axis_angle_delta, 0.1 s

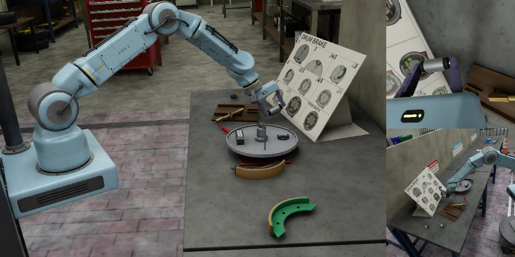R 754 -50 44, 35 -33 -88, -83 33 -45, 57. Base. Camera -54 -1118 580, 40 82 -40, 89 -46 -7

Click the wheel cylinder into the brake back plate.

position: -0.5 -0.4 0.2; rotation: -0.82 0.37 0.43 9.5; gripper: 4.8
